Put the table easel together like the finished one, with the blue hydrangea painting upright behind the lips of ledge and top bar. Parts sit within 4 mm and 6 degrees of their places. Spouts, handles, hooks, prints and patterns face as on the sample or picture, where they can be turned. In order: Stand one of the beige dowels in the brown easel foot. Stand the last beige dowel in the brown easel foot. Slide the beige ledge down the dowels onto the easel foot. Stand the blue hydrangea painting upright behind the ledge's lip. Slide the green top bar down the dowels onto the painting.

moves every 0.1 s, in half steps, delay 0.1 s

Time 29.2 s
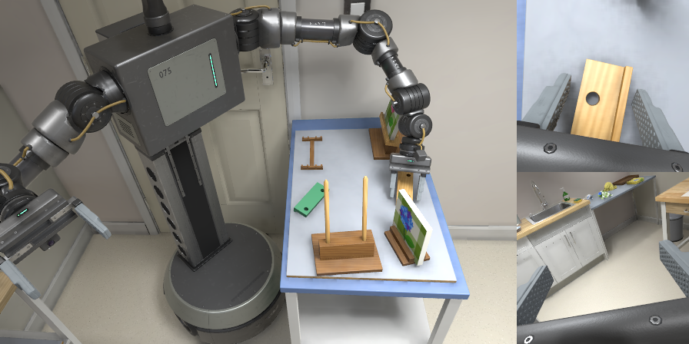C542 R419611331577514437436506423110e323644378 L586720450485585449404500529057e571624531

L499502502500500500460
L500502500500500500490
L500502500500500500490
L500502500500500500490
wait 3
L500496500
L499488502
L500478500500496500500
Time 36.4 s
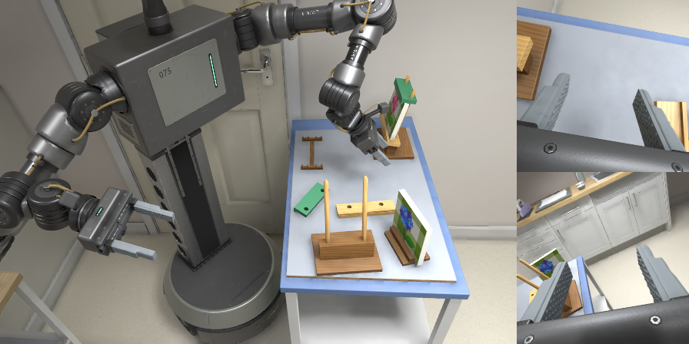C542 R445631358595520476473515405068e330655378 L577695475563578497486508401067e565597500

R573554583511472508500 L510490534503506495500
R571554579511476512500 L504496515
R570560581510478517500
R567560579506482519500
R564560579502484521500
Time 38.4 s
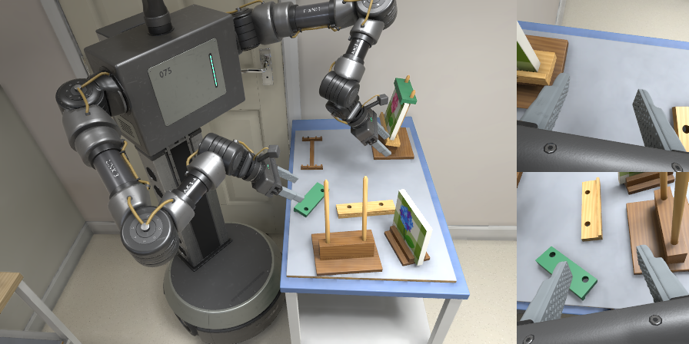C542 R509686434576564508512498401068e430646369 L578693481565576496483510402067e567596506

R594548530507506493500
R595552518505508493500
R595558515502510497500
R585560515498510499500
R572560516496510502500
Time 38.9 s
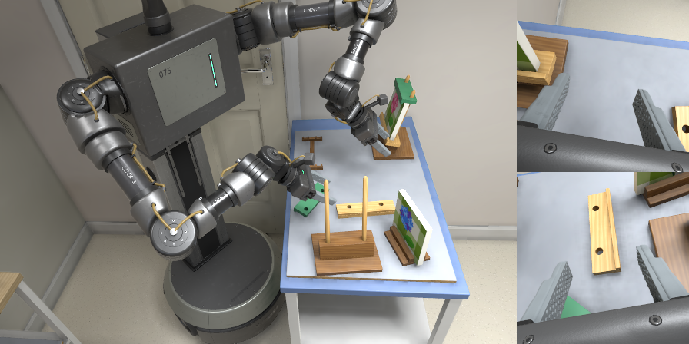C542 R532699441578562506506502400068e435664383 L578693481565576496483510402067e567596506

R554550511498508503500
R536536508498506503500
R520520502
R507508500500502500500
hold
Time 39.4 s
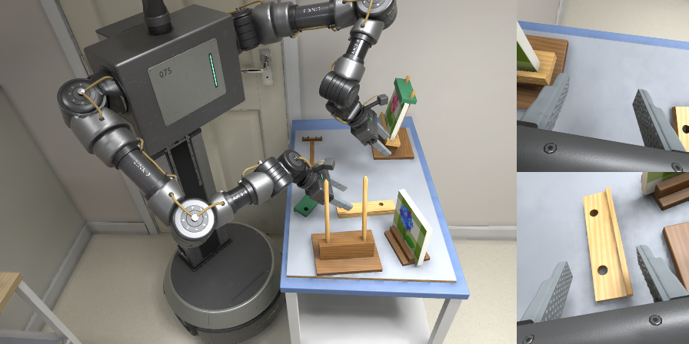C542 R543708444577564500501500400068e443666393 L578693481565576496483510402067e567596506

hold
hold
R503506500
R506516499
R508530499
R511538498502500501500
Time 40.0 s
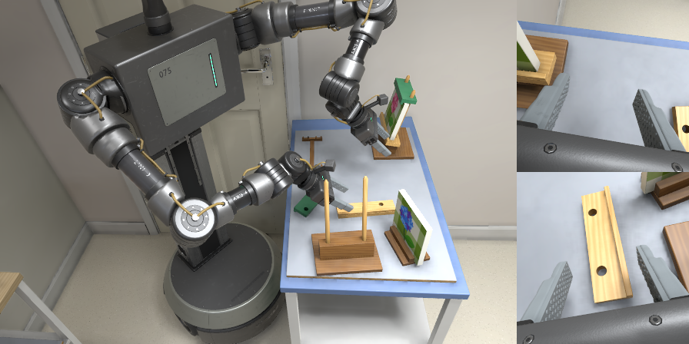C542 R543710443577564500501500400068e443666394 L578693481565576496483510402067e567596506

R513542499
R513538499
R508528499
R504516501500500500460
R502508501500500500460
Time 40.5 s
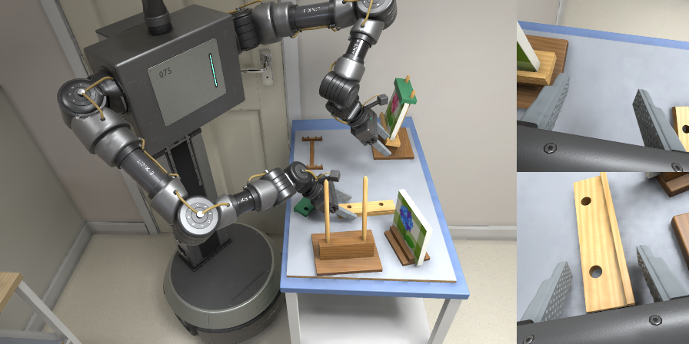C542 R546719443576565501501501400068e444667396 L578693481565576496483510402067e567596506

R500504503500500500460
R500502500500500500460
R500500500500500500460
R498500499500500500490
R500500500500500500490
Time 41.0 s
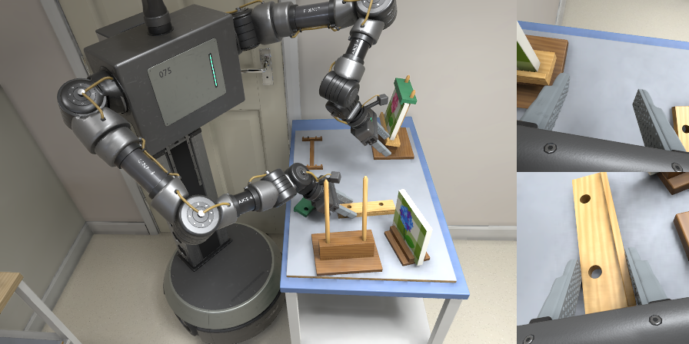C542 R546720443576564501501500400046e444668397 L578693481565576496483510402067e567596506

R500500500500500500490
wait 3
R500494500
R498486499
R500468497
R500452497
R498430496498500499500
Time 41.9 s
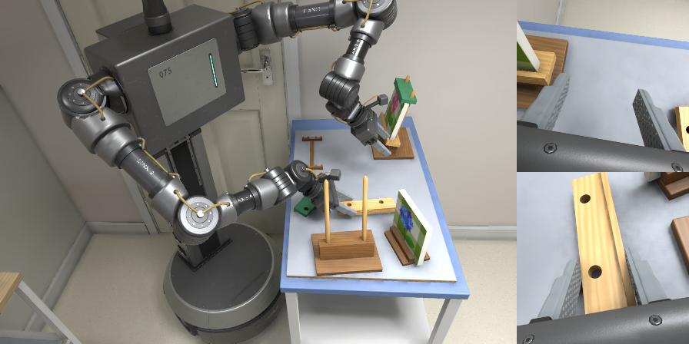C542 R546716443576565501501500400046e444667396 L578693481565576496483510402067e567596506

R496412495
R494398491497500500500
R492392487497500500500
R490386486496500499500e520474499
R489388485496500499500
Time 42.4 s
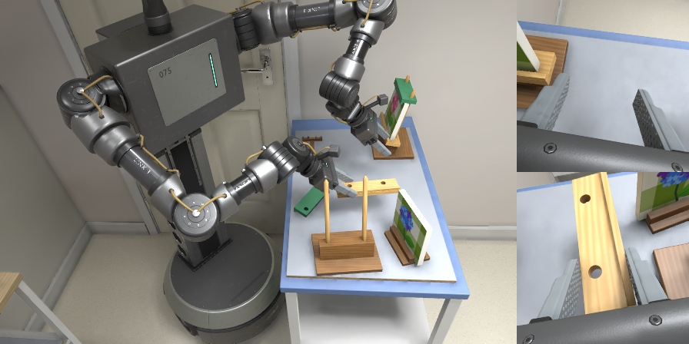C542 R545693441576564500501499400046e447661393 L578693481565576496483510402067e567596506

R487390481496502499500
R486390475494502501500e540428492
R481392472493500500500e536390469
R475394466493500500500e526354452
R466404454492502501500e507344439
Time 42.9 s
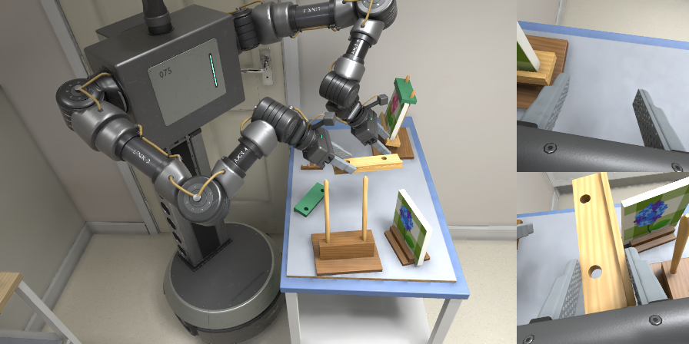C542 R541666436577564497501494400046e454647391 L578693481565576496483510402067e567596506

R460416445492502501500e487350439
R452440437489502502500e465372439 Le496496495
R448466432487500501500e450398438
R453496435487500501500e449426447
R459516444489500502500e451450458
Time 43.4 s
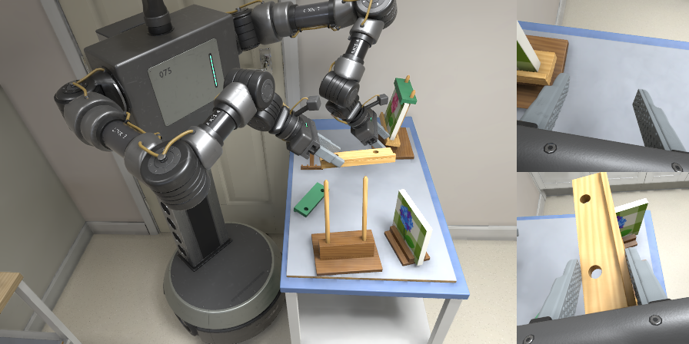C542 R530651421577563490500485401046e450614376 L578693481565576496483510402067e566596506

R472524463492500501500e470472474
R483520479e483488483
R493512493e493498493
R497504498498500499500e497496498
hold
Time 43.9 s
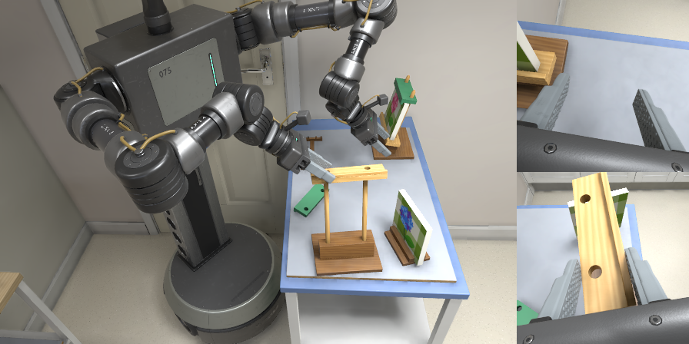C542 R525656414576563487500480402046e442607370 L578693481565576496483510402067e566596506

R500498500
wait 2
R500504500
R500508500e500494500
R500516497
R498518496
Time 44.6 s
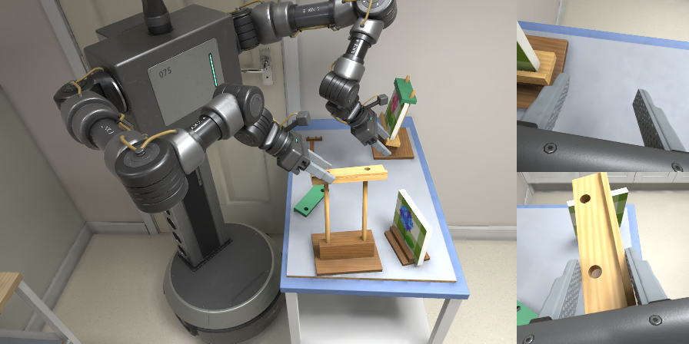C542 R525657414576563487500480402046e442607370 L578693481565576496483510402067e566596506

R498526496
R499528494500500497500
R500544490
R499560487
R500578483
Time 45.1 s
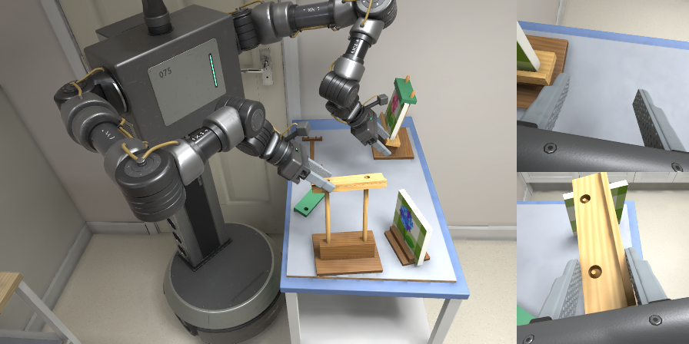C542 R525663413577562487500479402046e440613368 L578693481565576496483510402067e566596506

R499586480
R498592479
R497592480500500500500
R498592482e465566495
R500590483e468558497
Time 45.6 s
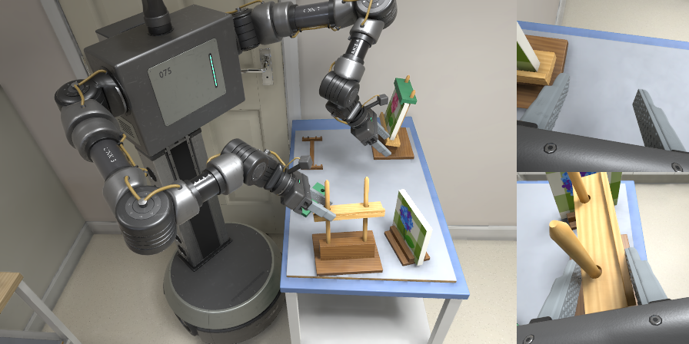C542 R525684408577563486500479402046e433632366 L578693481565576496482510402067e566596506

R500582483
R499568484
R498550489
R499534494
R500518497
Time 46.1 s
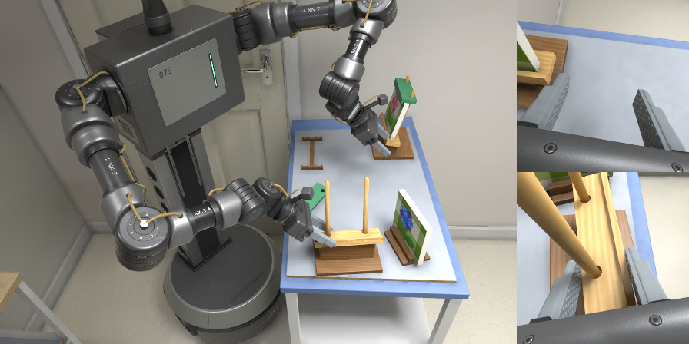C542 R525703404577563487500479402046e427644366 L578693481565576496483510402067e566596506

R500508500
R498506499
hold
hold
R500502500500500500520
R500500500
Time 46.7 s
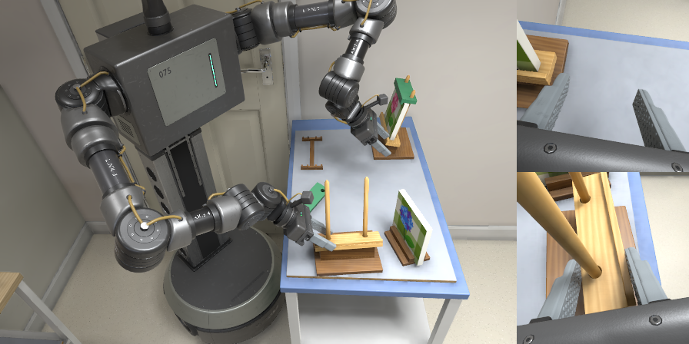C542 R525705404577562487500480402046e426645366 L578693481565576496483510402067e566596506

R496494502
R489484505
R475468507
R460456511
R442446516
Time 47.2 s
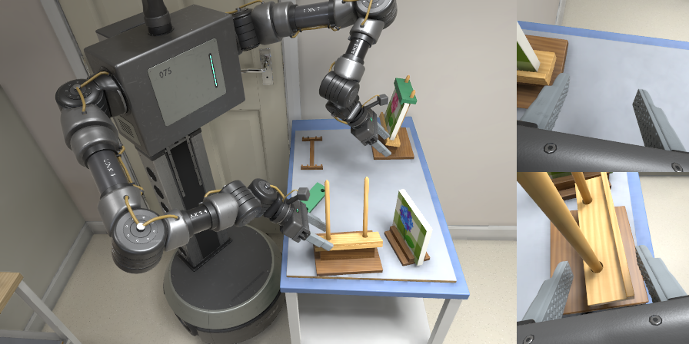C542 R522701405577562487499480402066e425644365 L578693481565576496483510402067e566596506

R427444520
R422450521
R425458520
R441470517
R460482511
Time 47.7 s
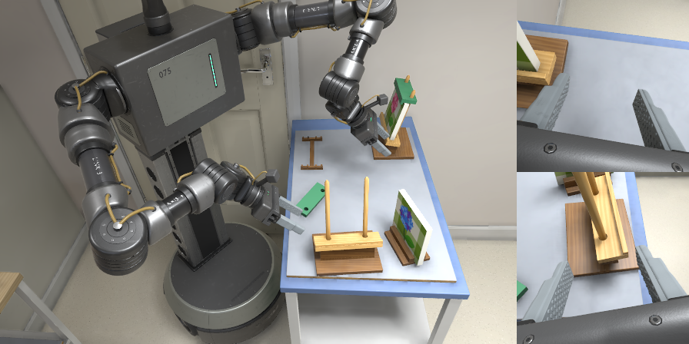C542 R505689410577562487500480402066e420637360 L578693481565576496483510402067e566596506

R479494505
hold
R500500500
hold
hold
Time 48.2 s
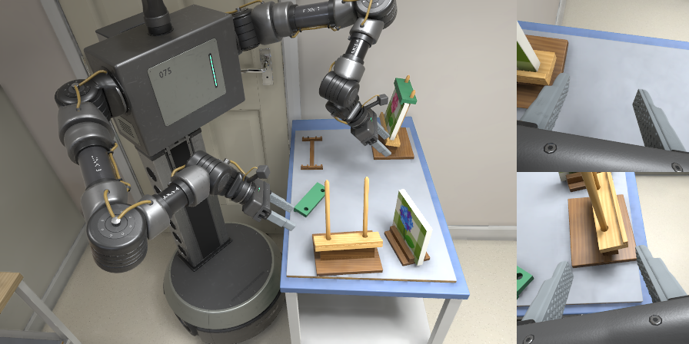C542 R501688411577562487500480402066e420634359 L578693481565576496483510402067e566596506

R492504501 L501498496500504500472
R480508501 L499498487500508500500
R460514501 L497494476500516503500
R444520502 L495492465501522506500
R433524504 L495488455501530506500
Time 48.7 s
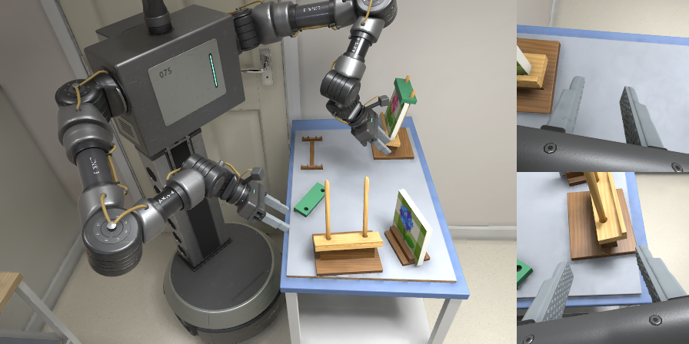C542 R496690411577562487500480402066e418635359 L578693478564577492475510404039e567595507

R437524507 L492486448503536507500
R451518504 L493486444501540508500e513504558
R467512501 L493486441501540508500e516518565
R486504500 L493486441500540507500e515528562
Re480512503 L495484441500540507500e512530552
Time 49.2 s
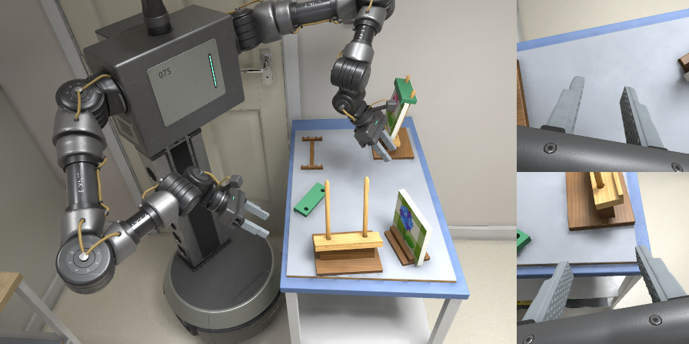C542 R484694412577562487500480402066e399651359 L576689464554581475447510416039e569595519

L494484439501540508500e507518542
L493486441501538508500e504514525
L491486440501540506500e502508514
L490486441501540506500e501504508
L490486441501540508500e500500503
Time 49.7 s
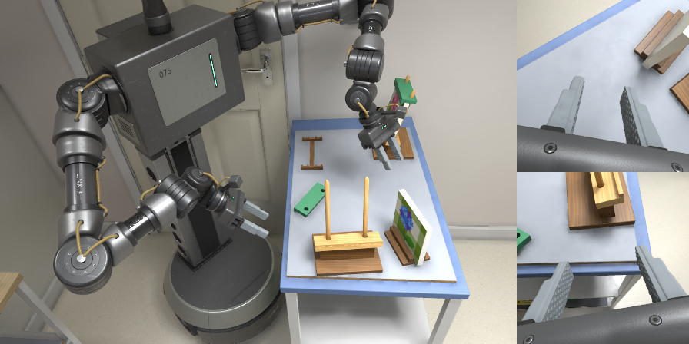C542 R484694412577562487500480402066e396652359 L575686450538584461422507438039e571600527

Re500498500 L491488443501540508500e501500496
L490488444500540507500
L489490446500538507500
L490492451501534506500
L492494460501530506500
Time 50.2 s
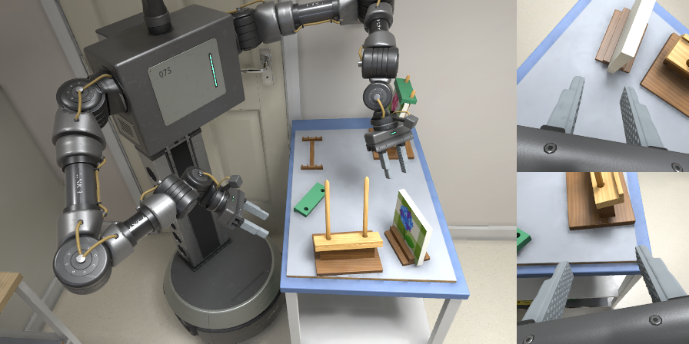C542 R484694412577562487499480402066e396652359 L572683436518586453406502467039e571600526

L495496472500522503500
L497498483500514503500
hold
hold
hold
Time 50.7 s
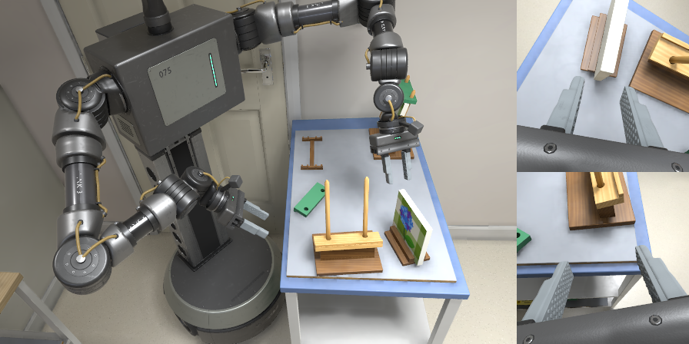C542 R484694412577562487500480402066e396652359 L572682430510587451402500480039e571600522

L501508496
L500518490
L502532484
L503542478
L504544476
L503540478498502499500
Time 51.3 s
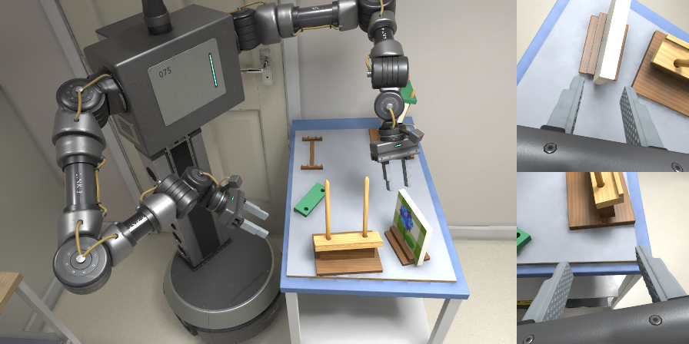C542 R484694412577562487499480402066e396652359 L572688428510587451402500480039e571604518

L503528485
L501518491498500499462
L501508496
L500504497
hold
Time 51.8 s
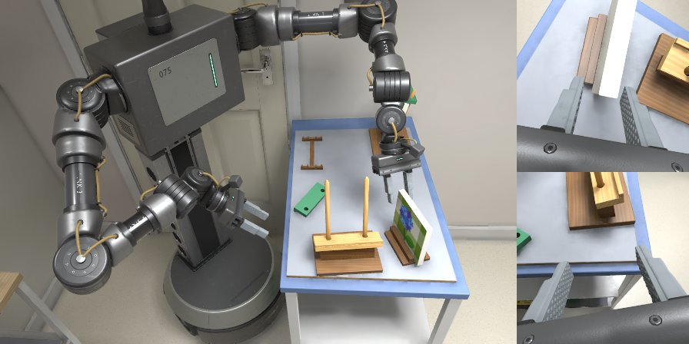C542 R484694412577562487500480402066e396652359 L573695424510586451402500481039e570608515

hold
hold
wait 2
L500494500
L500484500
L498468499e498474499
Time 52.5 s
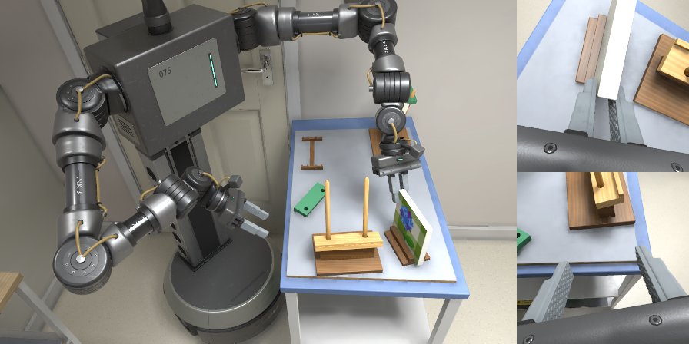C542 R484694412577562487500480402066e396652359 L573695424510586451402500481015e570608514

L500454497
L500442486500496500500
L500432468499488502500
L500426444497480500500
L499422428496474502500
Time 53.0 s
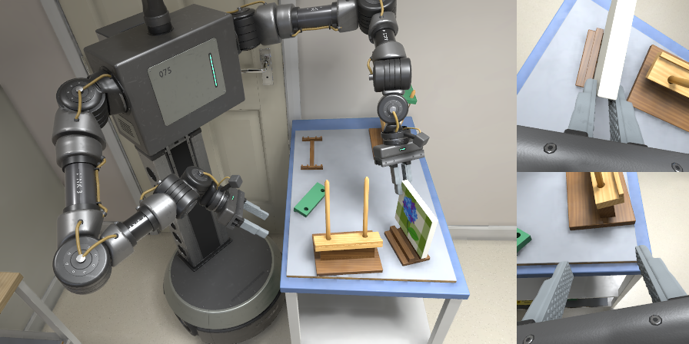C542 R484694412577562487499480402066e396652359 L573683421511587451403500477015e569601513

L492420418496470502500
L484416418495468504500
L476414422495466504500
L469410427495464504500
L458412434495464504500
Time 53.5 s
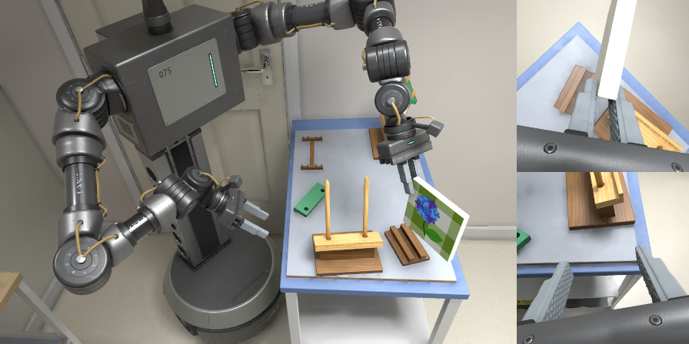C542 R484694412577562487499480402066e396652359 L570663402521586453412496453015e561591495

L450414438493462503500e434446424
L444420448493460503500
L437428458493458503500
L429442472495458504500
L425460484495460504500e425456450
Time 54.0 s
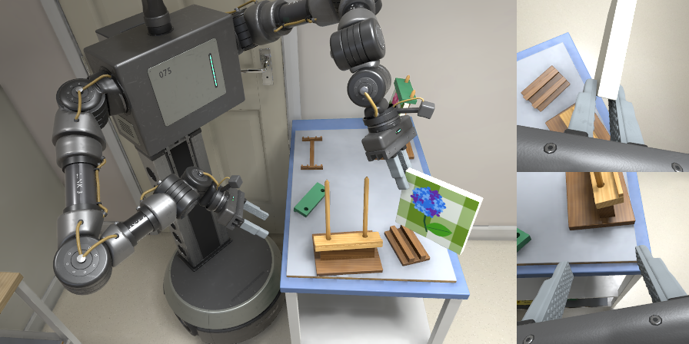C542 R484694412577562487500480402066e397652359 L558643388533584458432490427015e545579477

L422482499495460504500e426452460
L421500511495460504500e428456467
L419526524494460505500e435464471
L423546534494460505500e438472473
L430568544495464504500e441480473
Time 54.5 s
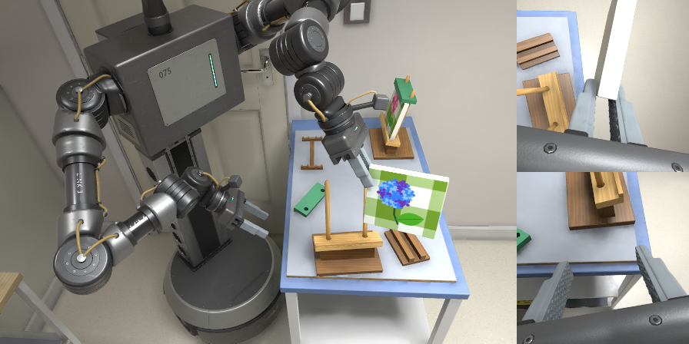C542 R484694412577562487500480402066e397651359 L539640388543584468461485409015e527569466

L436582550496466502500e450498470
L446592552496470502500e470522469
L450596553497472505500e486542468
L463594550498478503500
L470582543498482503500
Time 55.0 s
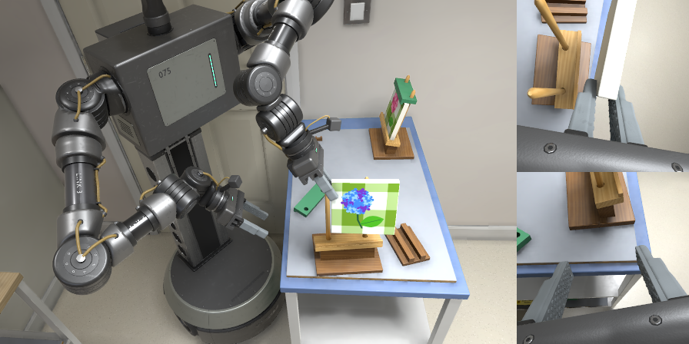C542 R483694412577562487499480402066e397651359 L523660400549584477488480403015e517570459

L478560531499488502500
L485536518499492502500
L491516509500496500500
L497506505
hold
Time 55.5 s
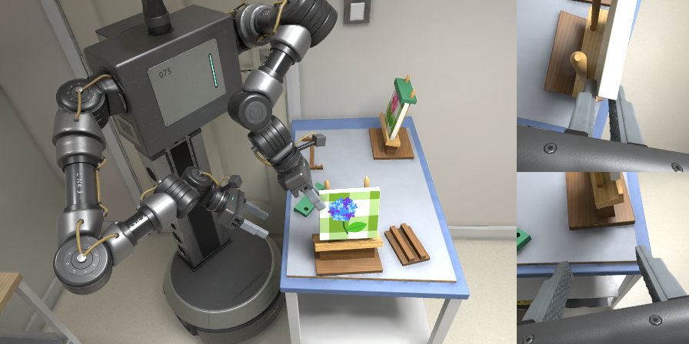C542 R484694412577562487500480402066e397651359 L518674407549585481499479402015e517579455

hold
hold
L502502501
L502506504
L503514507
L501520508
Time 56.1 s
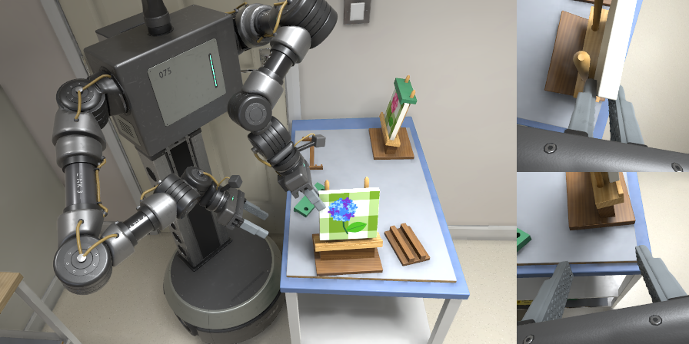C542 R484694412577562487500480402066e397651359 L519675407549585481499479402015e517579455

L501522506
L502520501
L500514500
L500510500
hold
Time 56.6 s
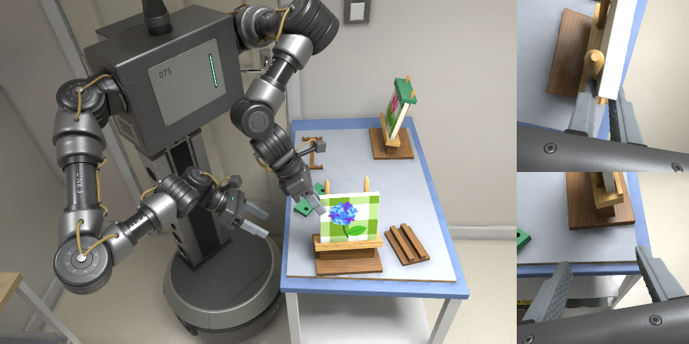C542 R484694412577562487500480402066e397651359 L519680408549585481499479402015e518583454

hold
hold
L500500500500500500520
L500498500
hold
